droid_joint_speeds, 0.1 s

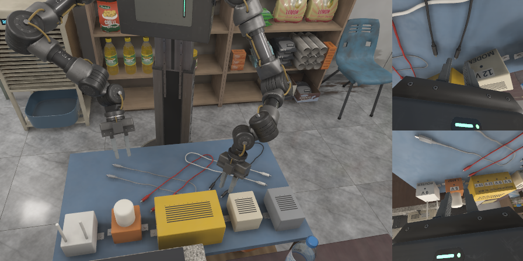R joints 83 19 -124 106 -25 -47 129, 547 -64 159, 57 30 -77, -46 89 0, 29. L joints 24 34 -28 84 -62 -45 56, 545 314 49, 35 -14 -93, 52 85 7, 28. Torso joints 855. Base. Camera 1202 229 937, -73 -5 -69, -12 99 6

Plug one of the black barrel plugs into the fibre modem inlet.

[0.00, 0.00, 0.00, 0.00, 0.00, 0.00, 0.00, 0.73, -0.08, -0.04, -0.10, -0.18, 0.36, 0.09, -0.34, 0.78, 0.000, 0.000, 0.000, 0.00]
